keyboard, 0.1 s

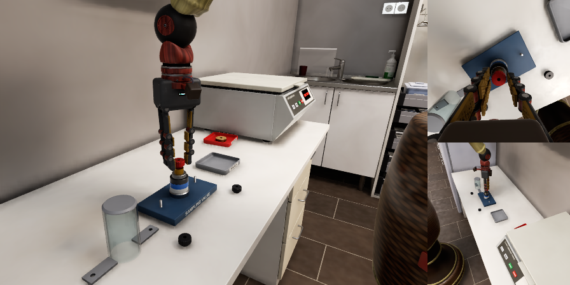R -76 245 574, 0 100 1, 85 0 53, 33. Base. Camera 1112, 1 34 94, 100 -2 0

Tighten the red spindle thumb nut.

> q13
